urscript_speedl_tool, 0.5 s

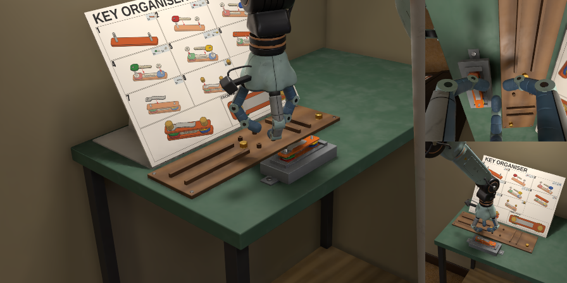R 72 434 948, 0 100 3, -19 -3 98, 26, tips 0 -21 132, 18 11 133, -18 11 133. Base. Camera 495, -3 43 90, 100 6 0

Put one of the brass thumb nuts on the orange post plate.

speedl(in_tool([0.031, 0.077, 0.004, 0.01, 0.03, -1.83]), a=5)
rq_move(208)
set_thumb([0.000, 0.000, 0.000])
set_index([0.000, 0.000, 0.000])
set_middle([0.000, 0.000, 0.000])
set_base([0.000, 0.000, 0.000])
